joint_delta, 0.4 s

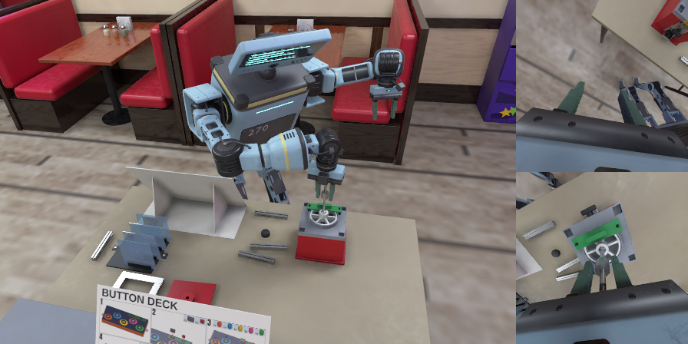R joints 116 16 -83 82 89 -97 -60, 539 -47 239, 0 1 -100, 80 60 0, 33. L joints 112 81 -57 126 104 -105 22, 378 370 344, 15 -8 -99, -42 -91 0, 62. Torso joints 415. Base. Camera 1315 -723 1074, -71 39 -58, 51 86 -5

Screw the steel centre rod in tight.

R507500491499506505003500 B500500500
